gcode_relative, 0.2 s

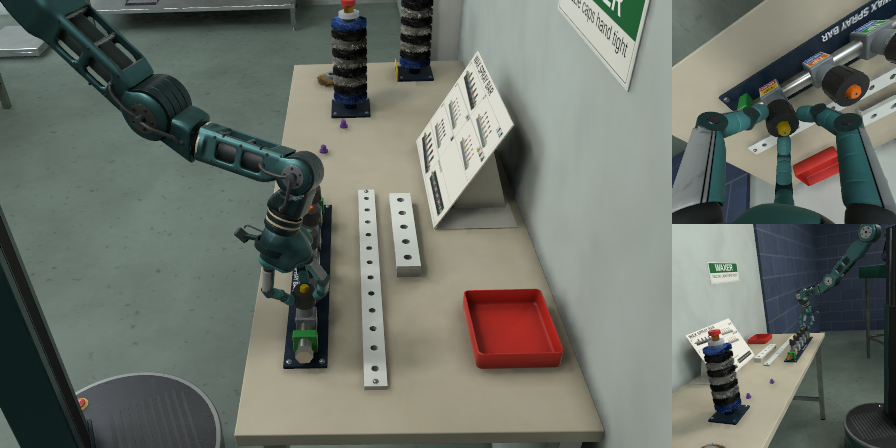R 424 -349 111, 25 3 -97, 96 13 25, 39, tips 0 -30 152, 22 13 152, -24 14 152. Base. Camera 143 -1209 895, 31 75 -58, 92 -40 -3

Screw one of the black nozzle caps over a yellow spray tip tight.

G91 G1 X-0.4 Y0.5 Z1.6 A-0.4 B0.3 C24.3 S36.6
